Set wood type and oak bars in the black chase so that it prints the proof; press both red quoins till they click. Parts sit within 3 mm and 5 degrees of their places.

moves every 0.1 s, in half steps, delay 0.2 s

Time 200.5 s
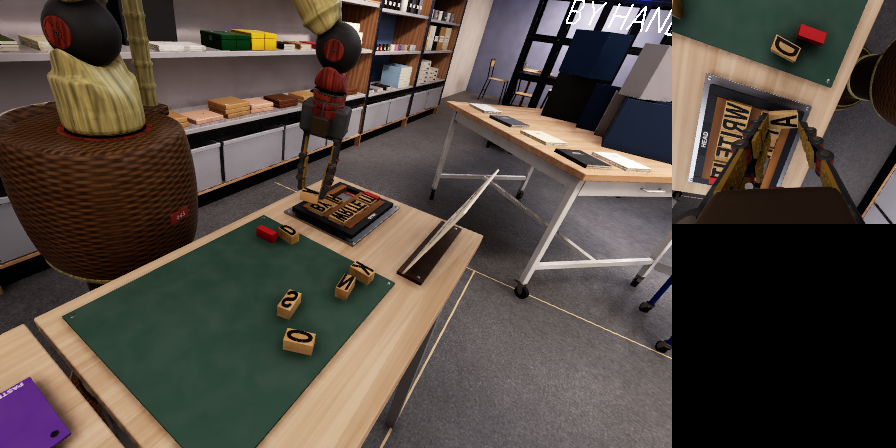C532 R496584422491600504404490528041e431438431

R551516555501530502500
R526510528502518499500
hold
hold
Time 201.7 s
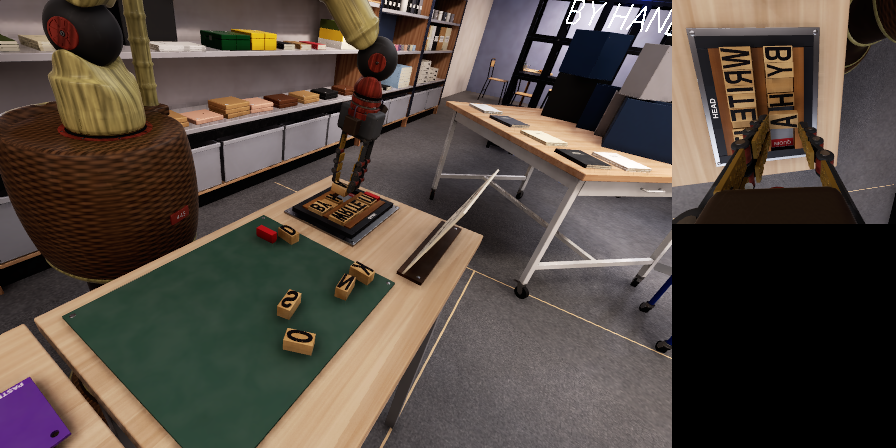C532 R513587440490599507418488556041e443446438

hold
R497500499
R497504499
R497508499
R497508499
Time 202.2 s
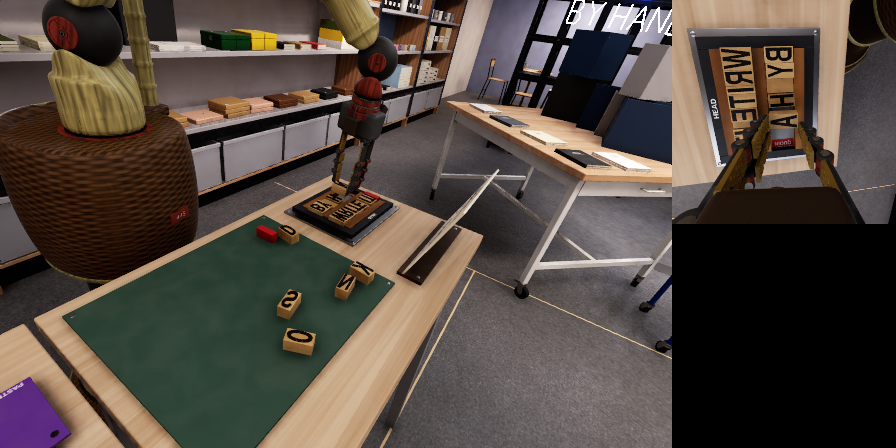C532 R513588440490599507418488556041e444446438

R496508498
R498506497
R499504496
R501502497498500497500
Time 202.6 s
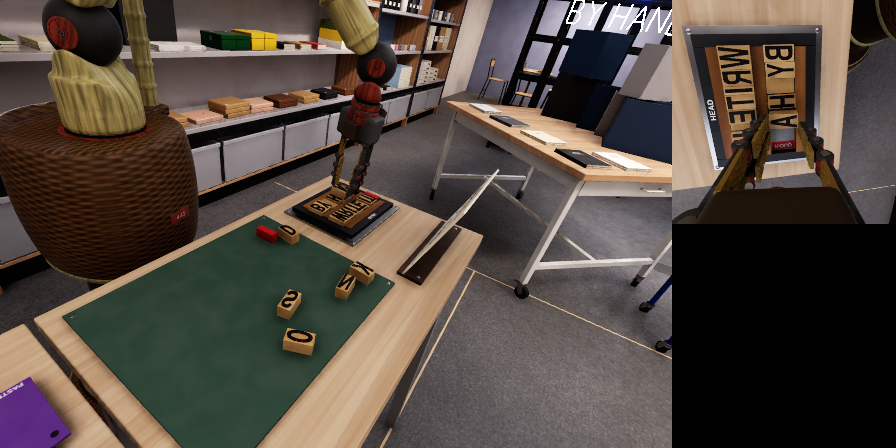C532 R513590440490599507418488556041e445447438

R497502499494500492500
R496504501492500488500
R492504498492500488500
R491504497493500490500
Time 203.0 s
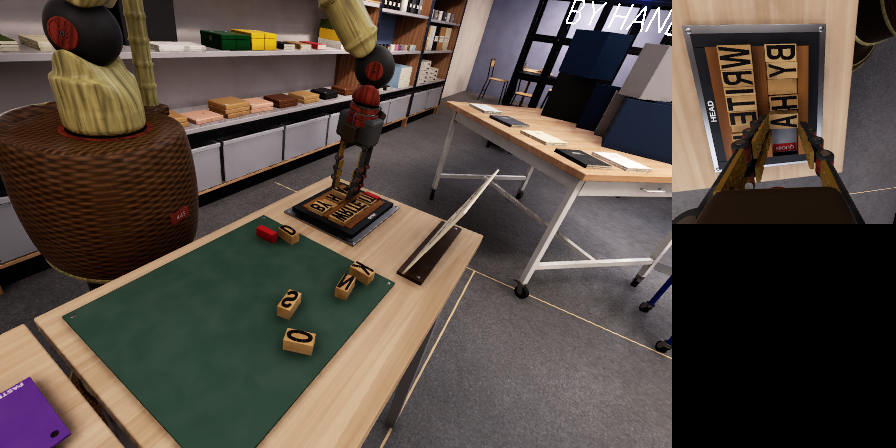C532 R513592439492600505418491557041e444447438

R493506497496500493500
R494508499
R497506499
R497500499500500500510
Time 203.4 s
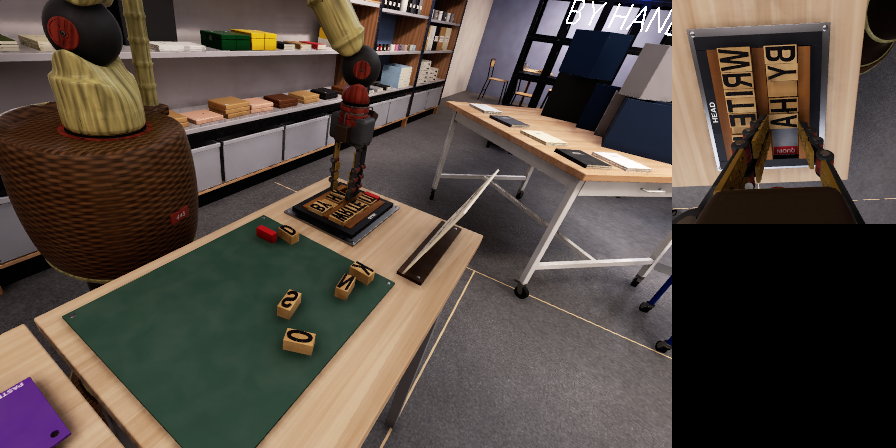C532 R512593439500600500418500557041e442446440

R497496499500500500506
hold
hold
hold
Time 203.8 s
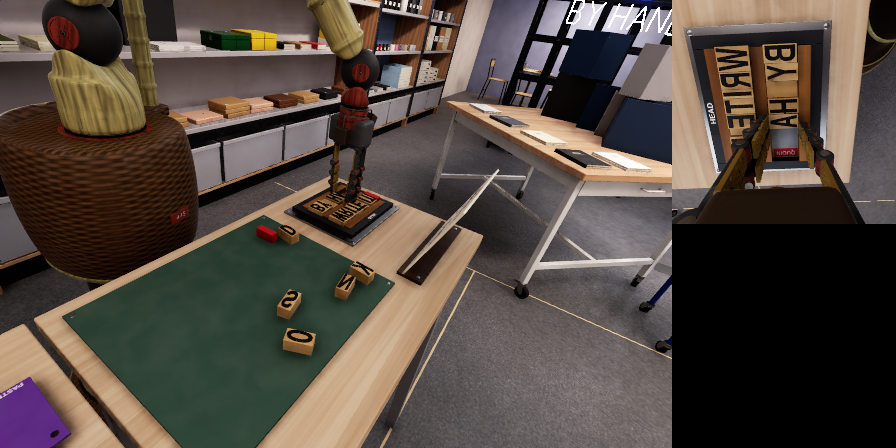C532 R512594439500600500418500557041e442446440

hold
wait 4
R496496498
R494494499
hold
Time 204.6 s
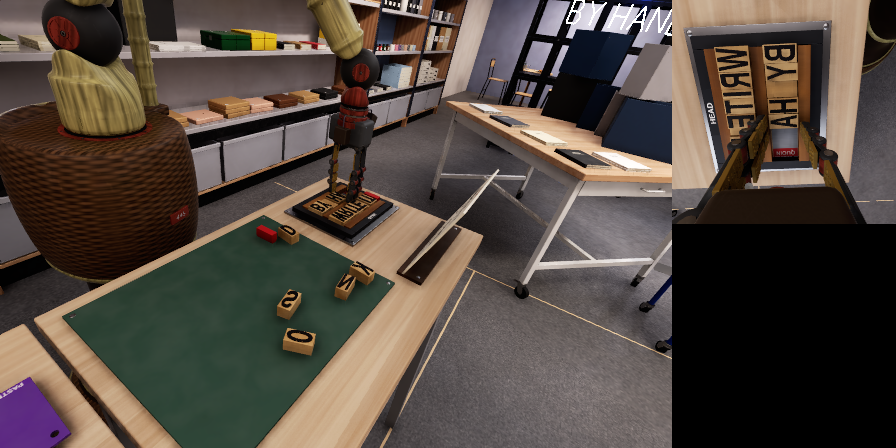C532 R512594439500600500418500557047e442446440

R497496499
hold
hold
R496484498
R497466495500498500500
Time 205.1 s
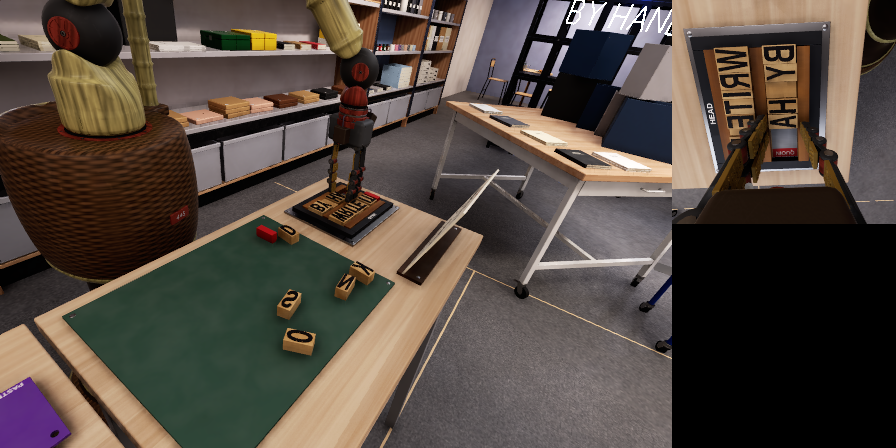C532 R512594439500600500418500557047e442446440

R497456463500478500500
R497458420500450500500
R495468388500432500500
R497478380500428500500
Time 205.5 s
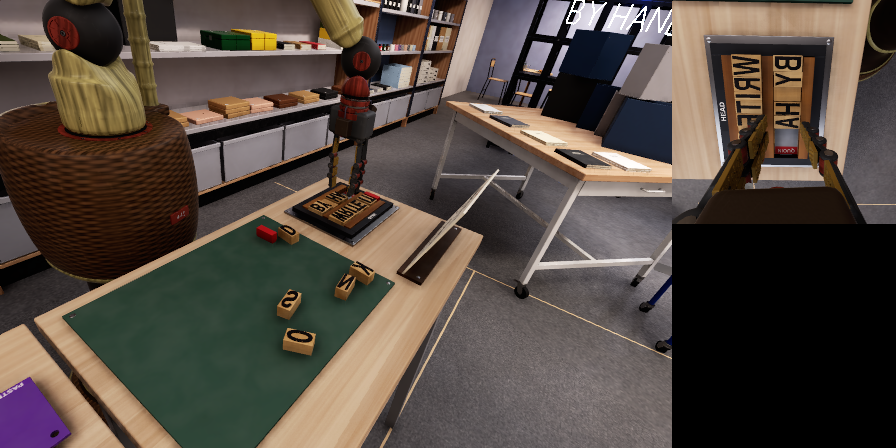C532 R511588435500600500412500547047e439443439

R495486381500426500500
R495492383500426500500
R495494383497426499500
R495496381497424499500
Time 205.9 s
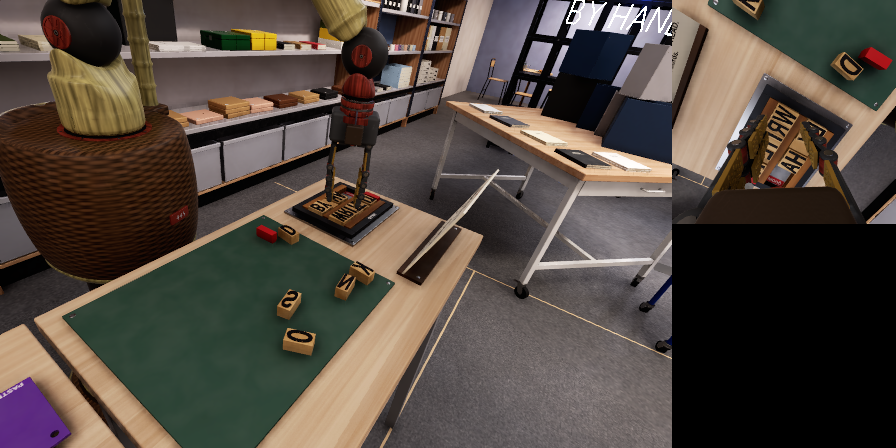C532 R511584407500600501400500490047e437442424

R495496381497424499500
R495498381498426501500
R495502381498426501500
R496506382497426499500
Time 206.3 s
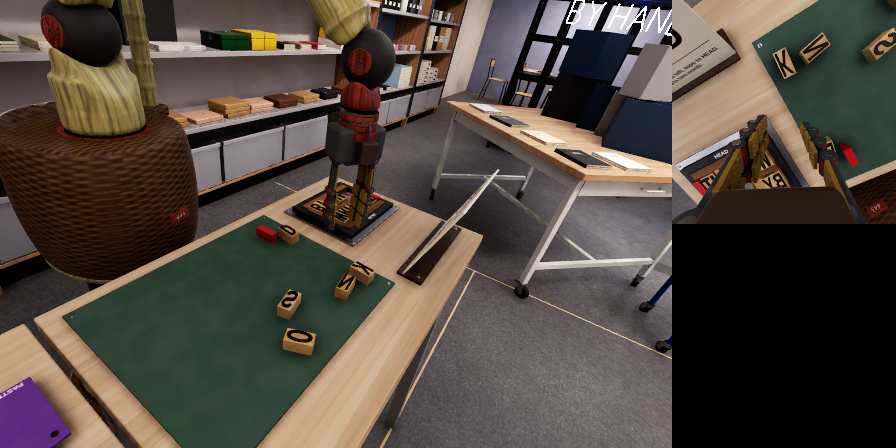C532 R510584385499600501416500446047e437444416

R496510400499436498500
R496510421499450498500
R496508455497470499500
R498502482497486499500
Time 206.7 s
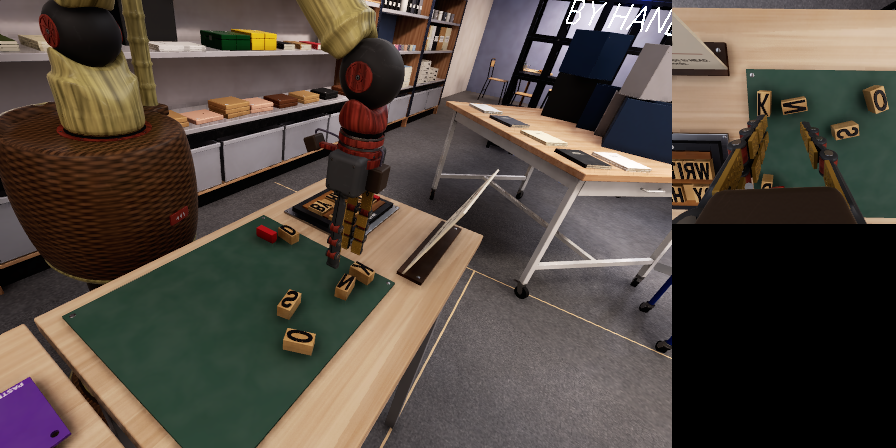C532 R509586360499600501455501411047e439450402

hold
hold
hold
hold
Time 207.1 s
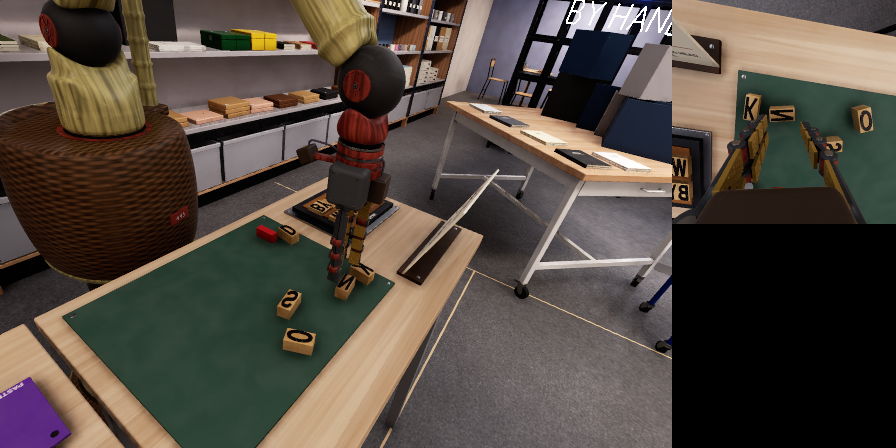C532 R509587358499600500461500408047e439451400

R499498503
R501498504
hold
hold
hold
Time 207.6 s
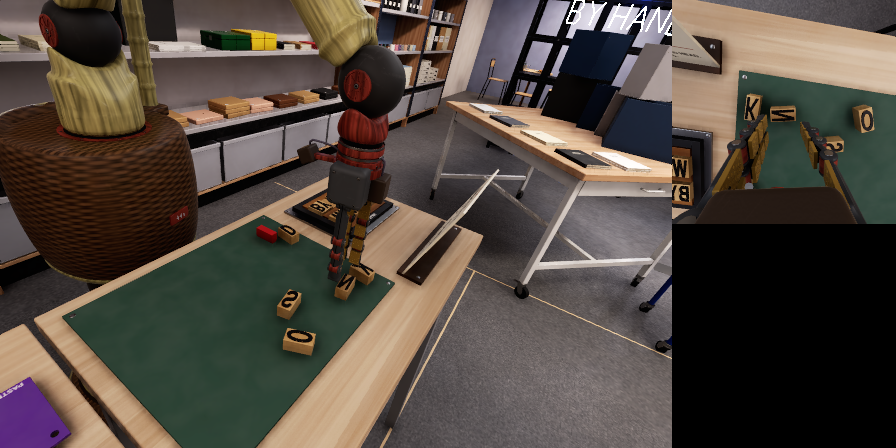C532 R509587358499600500460500408047e440451401

R498512501
R498526501
R497532502
R497524499
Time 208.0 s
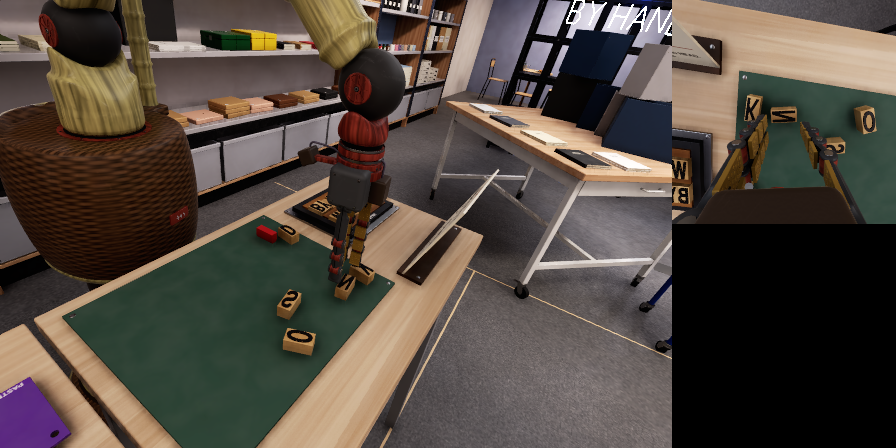C532 R509589359499600500460500408047e440452400

R497514499
R498504501
R498500501
R498498501500502500491
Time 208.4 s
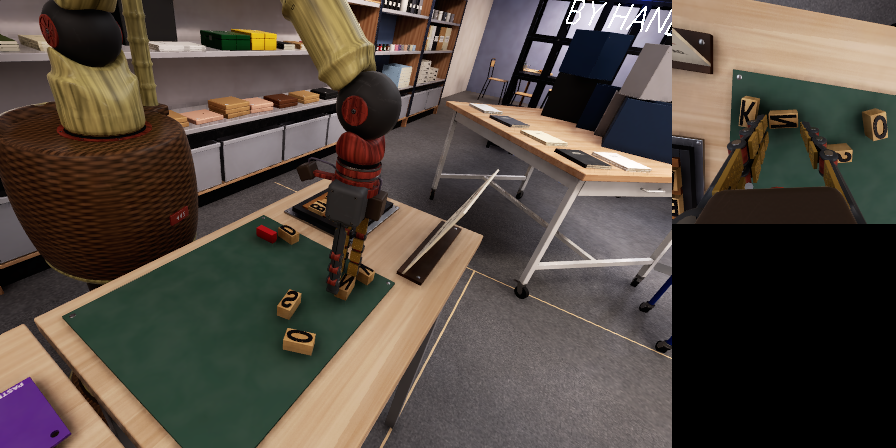C532 R509594358499600500460500408047e442455399

hold
R498496501
hold
hold
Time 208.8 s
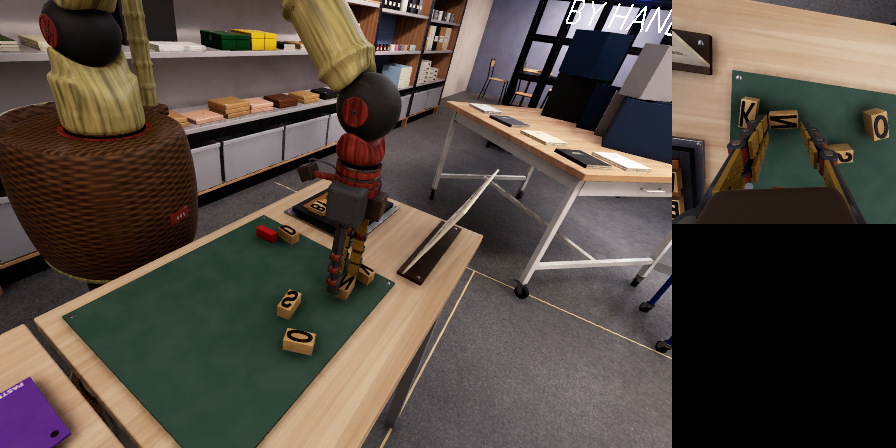C532 R510595358499600500460500409047e442455399

hold
hold
R498496501500500500496
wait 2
R498482501
R499464506500502500500
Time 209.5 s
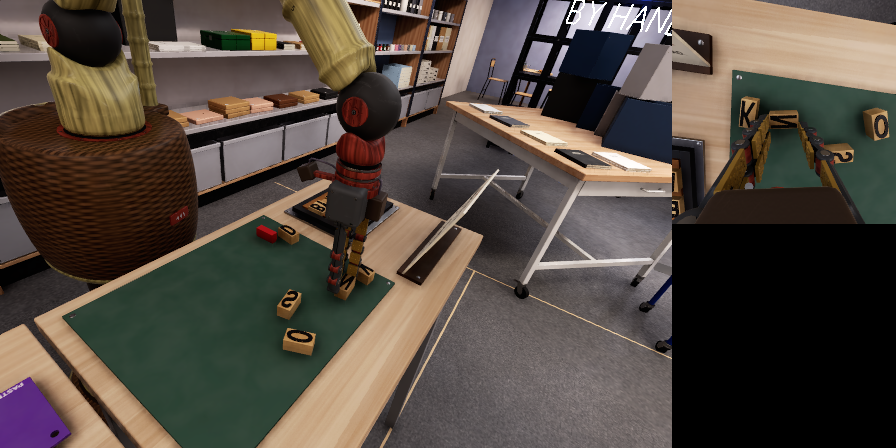C532 R510595359499600500460500409041e442455399

R500450529500516500500
R501450559501534502500
R504462589501550504500
R507476608502562506500
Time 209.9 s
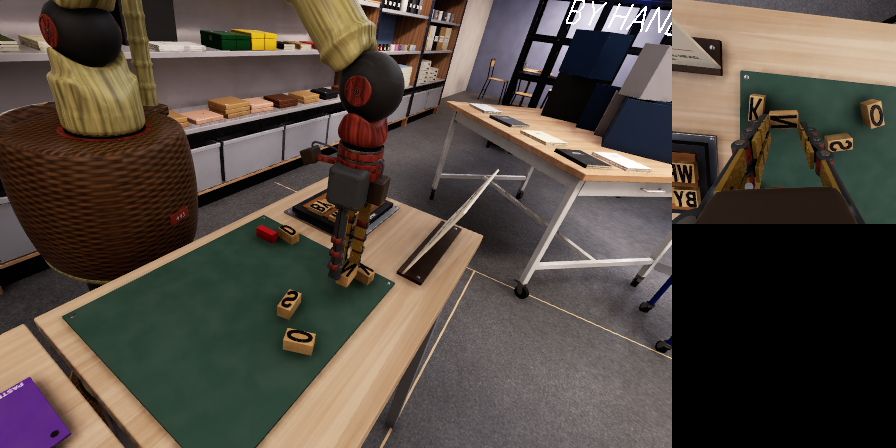C532 R510588362499600500452500412041e440452401

R507488615502566506500
R507492615502568503500
R504494615502568503500
R504494615503568505500
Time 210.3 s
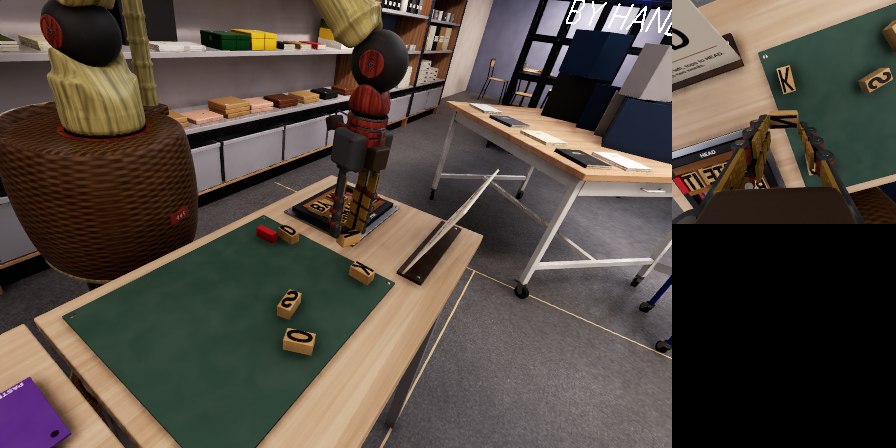C532 R512583387496600501416497446041e440446415

R506496614502568506500
R505498612500568507500
R505500612499568506500
R506502614501568504500
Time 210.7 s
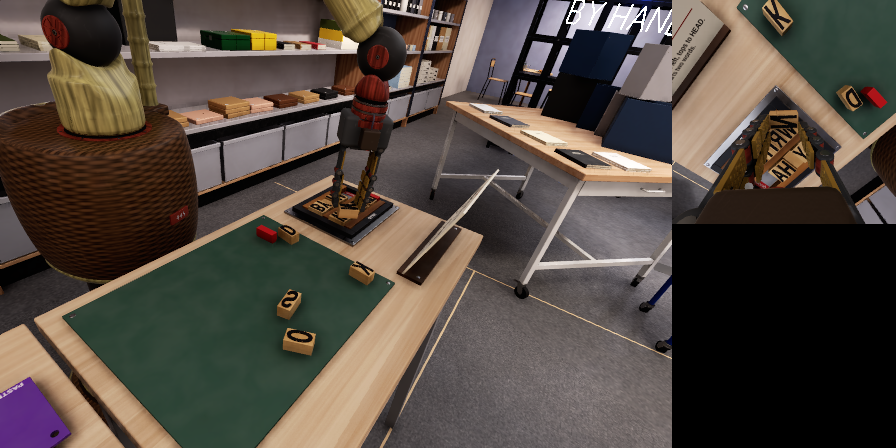C532 R513583409493600503401494487041e440444423

R504506615500568507500
R504508608500566507500
R504514589499554506500
R503514563499540503500
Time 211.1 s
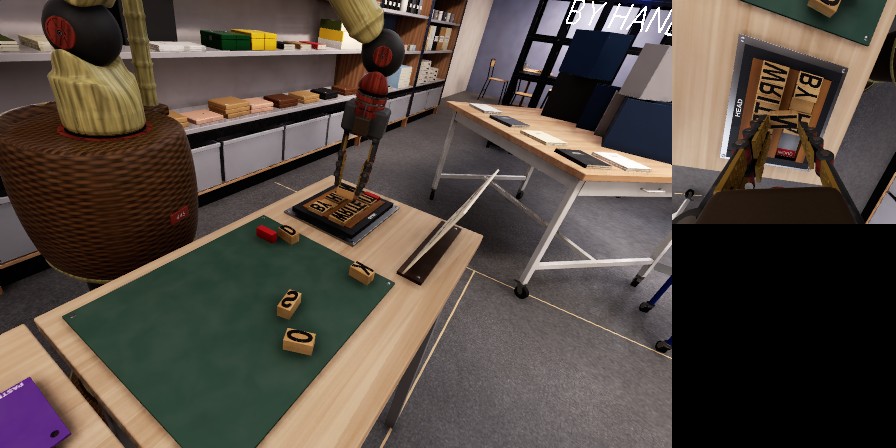C532 R515584433490599505407489535041e443445434

R499510532501522502500
R498502508
hold
hold
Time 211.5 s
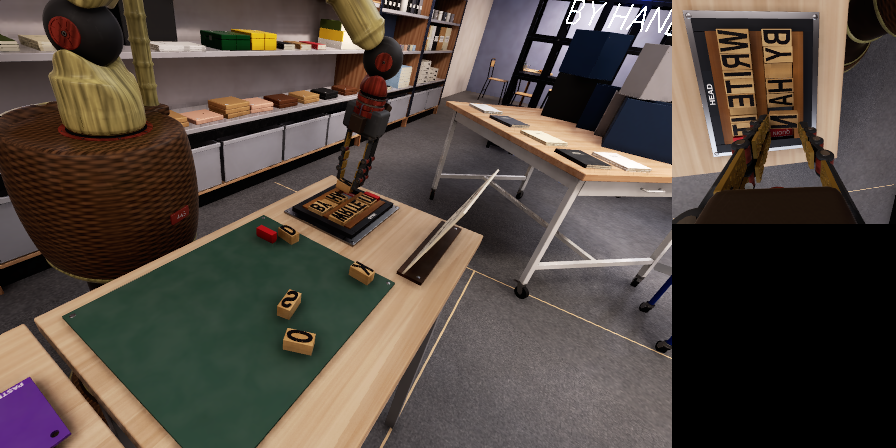C532 R516588445489599507419487557041e446447440

R497496499
hold
hold
R496496498
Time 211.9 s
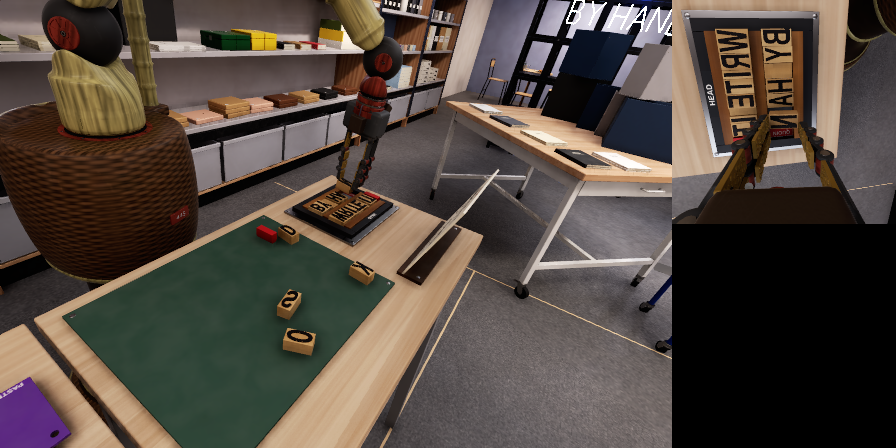C532 R516587444489599507418487556041e445447440

hold
hold
hold
R499498498
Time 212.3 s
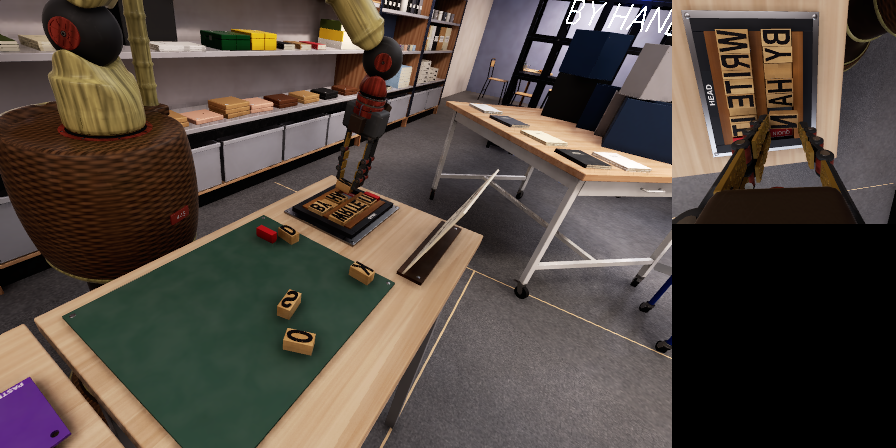C532 R516587444489599507418487556041e445447440

R499504498
R497508499
R496508498
R496506498
R498506497499500498500
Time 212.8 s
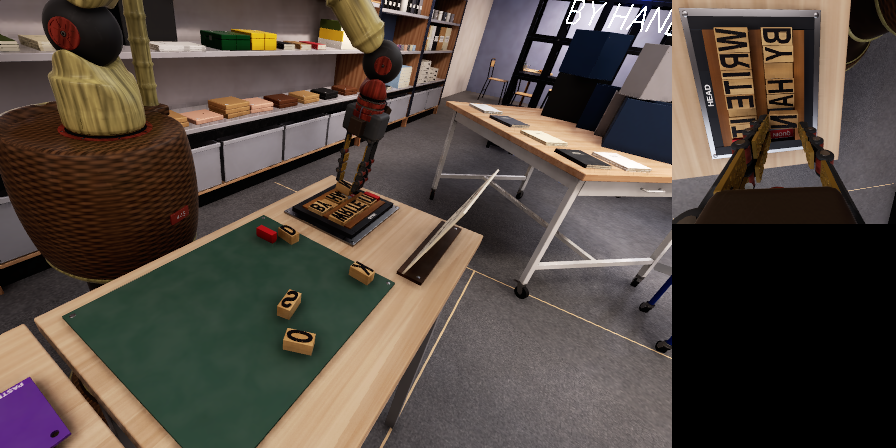C532 R516589444489599507418487556041e446448440

R501504497
R501502497498500497500
R499502498494500492500
R493504500492500488500
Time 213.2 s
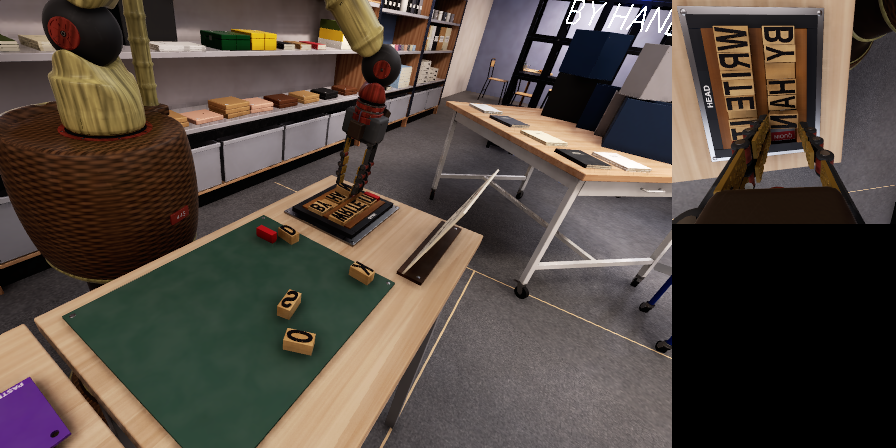C532 R516591444490599506418489557041e447449440

R492504498491500487500
R492504498492500488500
R493506500
R494508499
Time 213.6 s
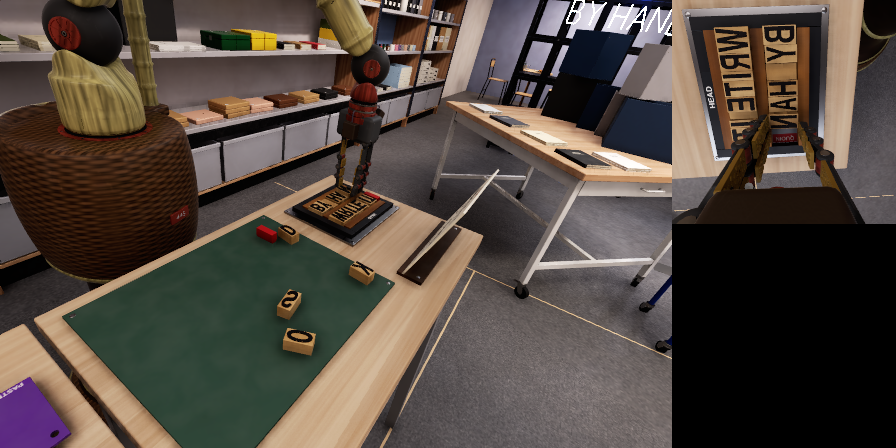C532 R515593444499600500418499557041e443447442

hold
R499500498502500499510
R497496499501500497506
hold
